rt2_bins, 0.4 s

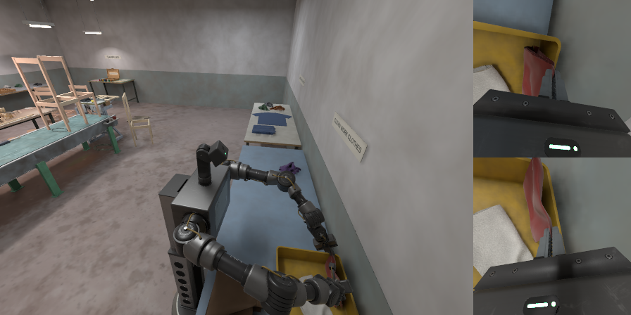R 752 -116 188, 45 56 -69, 82 6 57, 4. L 745 62 180, 57 4 -82, 82 6 58, 4. Base. Camera 361 -722 1180, -18 84 -50, 97 22 2

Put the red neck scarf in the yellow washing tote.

0 104 126 107 128 131 128 241 104 127 107 126 132 128 255 128 128 128
